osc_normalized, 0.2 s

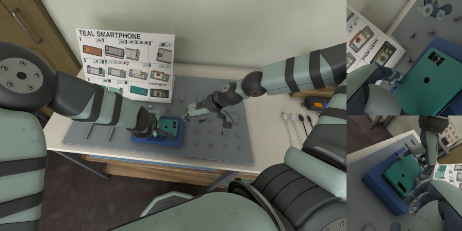R 395 -199 87, 0 0 -100, 44 90 0, 21, tips 14 16 91, 14 62 92, 6 37 62, -8 34 56. L 437 -53 60, 1 0 -100, -91 40 -1, 70, tips 12 1 105, 20 -82 106, 5 -82 106, -8 -36 47. Base. Head -18 57. Camera 121 -23 628, 51 -16 -84, -31 -95 0

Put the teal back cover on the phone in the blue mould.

[0.000, 0.000, 0.000, 0.000, 0.000, 0.000, 0.46, 0.000, 0.000, 0.000, 0.000, 0.000, 0.000, 0.000, 0.000, 0.000, 0.000, 0.000, 0.000, 0.000, 0.000, 0.000, 0.000, 0.000, 0.000, -0.36, -0.001, 0.007, 0.000, 0.002, -0.006, 0.000, 0.000, 0.000, 0.000, 0.000, 0.000, 0.000, 0.000, 0.000, 0.000, 0.000, 0.000]
